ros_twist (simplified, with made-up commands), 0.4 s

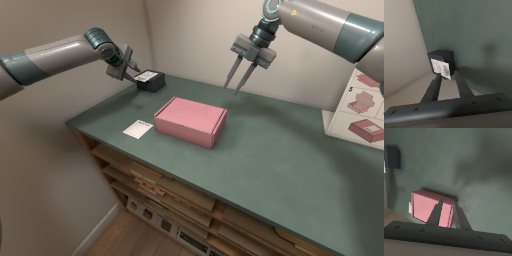R 708 -4 145, -1 35 -94, -19 -92 -34, 32. L 808 435 116, 72 8 -68, -69 18 -71, 42. Base. Head 12 40. Camera 139 20 424, 74 16 -65, 21 -98 0

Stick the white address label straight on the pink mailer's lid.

right_twist: {linear: {x: 0.000, y: -0.001, z: 0.000}, angular: {x: 0.00, y: 0.00, z: 0.00}}
right_gripper: {position: 0.032}
left_twist: {linear: {x: 0.050, y: 0.008, z: -0.039}, angular: {x: 0.00, y: 0.00, z: 0.00}}
left_gripper: {position: 0.042}
cmd_vel: {linear: {x: 0.000, y: 0.000}, angular: {z: 0.000}}
head: {pan: 0.00, tilt: 0.00}
